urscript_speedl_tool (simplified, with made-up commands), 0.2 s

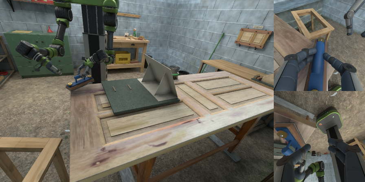R -574 428 912, 30 82 49, -85 0 52, 46, tips 0 -32 145, 12 31 147, -12 31 147. L -408 440 925, -41 64 -65, -86 -1 52, 18, tips 0 17 143, 12 -16 145, -12 -20 147. Base. Camera 1373, 5 51 86, 100 -10 0

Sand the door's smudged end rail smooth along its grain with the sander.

right: speedl(in_tool([0.000, -0.001, 0.000, 0.00, 0.00, 0.00]), a=5)
right: rq_move(163)
right: set_thumb([0.000, 0.000, 0.000])
right: set_index([0.000, 0.000, 0.000])
right: set_middle([0.000, 0.000, 0.000])
left: speedl(in_tool([0.000, 0.000, 0.000, 0.00, 0.00, 0.00]), a=5)
left: rq_move(248)
left: set_thumb([0.000, 0.000, 0.000])
left: set_index([0.000, 0.000, 0.000])
left: set_middle([0.000, 0.000, 0.000])
set_base([0.000, 0.000, -0.05])
